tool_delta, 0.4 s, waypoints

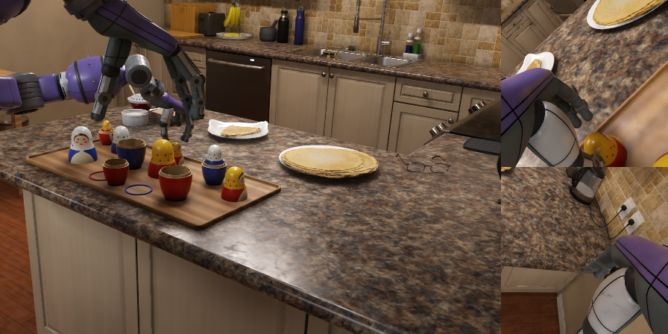R -124 168 681, 0 100 0, 93 0 36, 96, tips 15 -12 123, 21 106 124, 4 106 125, -13 107 122. L -191 446 1486, 0 100 0, -78 0 -63, 42, tips 15 -18 125, 24 -75 125, 6 -75 125, -10 -40 66. Base. Camera 523, 1 33 94, 100 -4 0

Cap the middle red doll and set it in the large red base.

R500500500 L500501524500500500487t500493500i500507500m500507500r500500500 B500500500
